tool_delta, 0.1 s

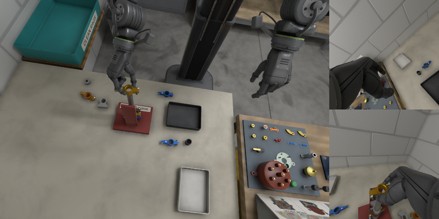R -63 474 269, 34 87 -36, -73 0 -69, 13, tips 13 22 104, 13 57 105, 5 38 52, -9 35 47, -18 35 43. L 297 388 247, 0 100 0, 11 0 99, 26, tips 12 -13 105, 13 -65 105, 5 -37 62, -9 -34 56, -18 -33 50. Base. Camera 748, 10 91 39, 99 -11 0

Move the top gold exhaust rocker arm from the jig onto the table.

R496499497500500500487t501514496i502487496m500500500r500500500l500500500 L500500500500500500500t500500500i500500500m500500499r500500499l500500500 B500500500
